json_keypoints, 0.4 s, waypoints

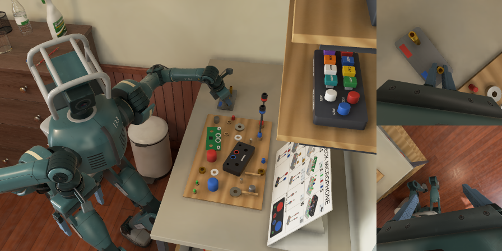R 321 -264 276, 0 0 -100, 0 -100 0, 110. L 246 606 28, 19 39 -90, 89 -46 -1, 14. Base. Camera 931 -518 1152, -46 55 -69, 80 59 -6
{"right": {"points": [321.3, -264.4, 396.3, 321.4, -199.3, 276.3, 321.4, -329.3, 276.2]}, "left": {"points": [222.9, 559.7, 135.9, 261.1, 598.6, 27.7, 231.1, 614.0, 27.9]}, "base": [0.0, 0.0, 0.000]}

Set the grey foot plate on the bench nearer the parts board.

{"right": {"points": [321.2, -264.8, 396.2, 321.3, -199.7, 276.3, 321.3, -329.7, 276.2]}, "left": {"points": [222.9, 558.8, 132.4, 269.1, 594.6, 24.5, 223.3, 618.0, 24.9]}}
